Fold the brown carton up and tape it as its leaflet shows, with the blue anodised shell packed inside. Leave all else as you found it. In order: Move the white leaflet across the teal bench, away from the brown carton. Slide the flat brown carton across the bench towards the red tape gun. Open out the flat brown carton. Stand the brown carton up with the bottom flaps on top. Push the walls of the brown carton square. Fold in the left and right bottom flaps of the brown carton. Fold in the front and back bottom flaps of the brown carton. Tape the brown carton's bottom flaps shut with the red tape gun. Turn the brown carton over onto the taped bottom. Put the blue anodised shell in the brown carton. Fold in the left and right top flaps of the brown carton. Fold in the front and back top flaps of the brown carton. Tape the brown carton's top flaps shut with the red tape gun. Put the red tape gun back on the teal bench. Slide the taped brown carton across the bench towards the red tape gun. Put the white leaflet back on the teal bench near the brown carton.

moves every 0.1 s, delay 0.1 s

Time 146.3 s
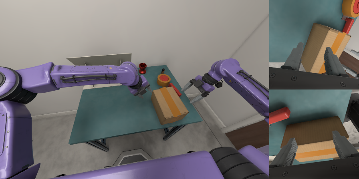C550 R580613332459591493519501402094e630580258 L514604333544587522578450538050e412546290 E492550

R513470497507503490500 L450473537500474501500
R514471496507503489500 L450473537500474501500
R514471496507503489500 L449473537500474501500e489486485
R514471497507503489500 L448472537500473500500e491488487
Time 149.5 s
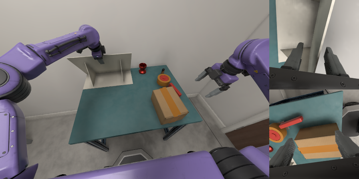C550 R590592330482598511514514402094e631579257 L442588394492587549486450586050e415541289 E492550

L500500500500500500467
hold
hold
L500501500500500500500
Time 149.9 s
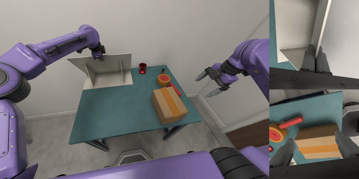C550 R590592330482598511514514402094e631579257 L442588394492587549487450586007e415541289 E492550

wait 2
L499485499e500499499
L497470495500501500500
L490460481500504500500
L485463464501510500500
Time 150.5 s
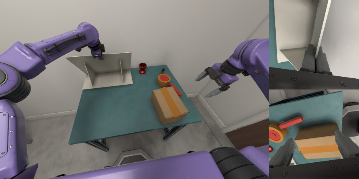C550 R590592330482598511514514402094e631579257 L441582393492587548487451586007e414539287 E492550

L485474449501519500500
L489486442501528500500e438497456
L496495439500534500500e439510457
L501499441500537500500
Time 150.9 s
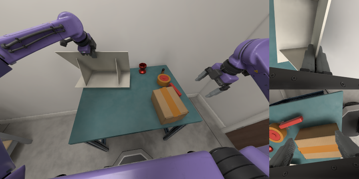C550 R590592330482598511514514402094e631579258 L437574379502587550504450587007e400535277 E492550

L504499449500537500500
L506499460500537500500
L507499467500537500500
L508500471500537500500
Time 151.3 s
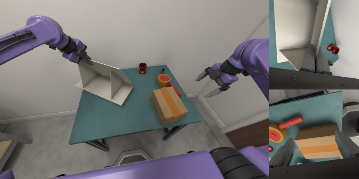C550 R590592330482598511514514402094e631579258 L438574360525587542546451574007e383543265 E492550

L509499471500537500500
L510499471500537500500
L511499473501537499500
L512499475501537499500e498511506
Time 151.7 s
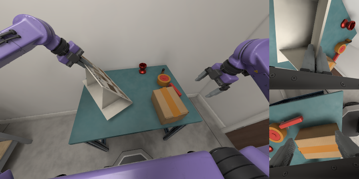C550 R590592330482598511514514402094e631579257 L441574350541587526574451547007e380547263 E492550

L512499478501536499500e501511510
L512500480500536500500e505508513
L513500481500536500500e509503515
L514499482500537500500
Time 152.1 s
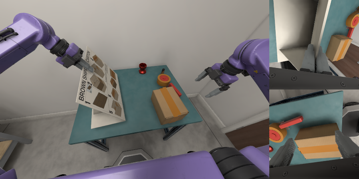C550 R590592330482598511514514402094e631579257 L444575343548587509586451516007e381549266 E492550

L515499483500537499500
L516499484500537499500
L518499484500536499500
L521499485501536499500
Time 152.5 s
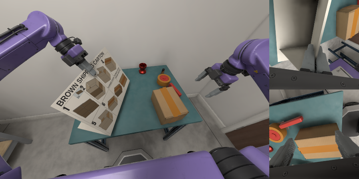C550 R590592330482598511514514402094e631579257 L450574336546587483582451472007e387549274 E492550

L524500485501536499500
L525500487500536499500
L525500488500536500500
L526501490500536500500
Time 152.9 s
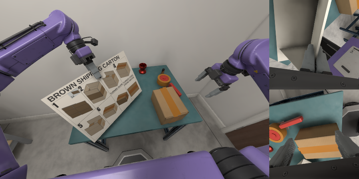C550 R590592330482598511514514402094e631579257 L456575331537587467565451442007e394547280 E492550

L529504491500536500500
L531507493500535499500
L529517495500529499500
L524526498500522499500e523518519
